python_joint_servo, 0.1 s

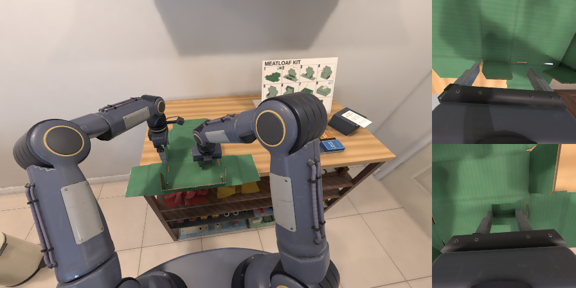R joints -33 44 -13 95 -21 42 38, 502 -36 16, 18 0 -98, 0 -100 0, 50. L joints -2 49 16 69 -31 76 -65, 562 138 55, -9 0 -100, -100 0 9, 108. Torso joints 471. Base. Head -8 47. Camera 50 -11 624, 67 -10 -73, -14 -99 0
right.servo_j([-0.579, 0.767, -0.221, 1.657, -0.360, 0.733, 0.657])
right.gripper.move(0.050)
left.servo_j([-0.034, 0.851, 0.283, 1.198, -0.540, 1.334, -1.126])
left.gripper.move(0.108)
torso.move(0.471)
base.move(0.000, 0.000, 0.000)
head.move(-0.140, 0.821)

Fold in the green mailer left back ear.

right.servo_j([-0.572, 0.788, -0.223, 1.662, -0.362, 0.710, 0.658])
left.servo_j([-0.033, 0.850, 0.282, 1.198, -0.540, 1.334, -1.125])
torso.move(0.470)
base.move(0.000, 0.000, -0.001)
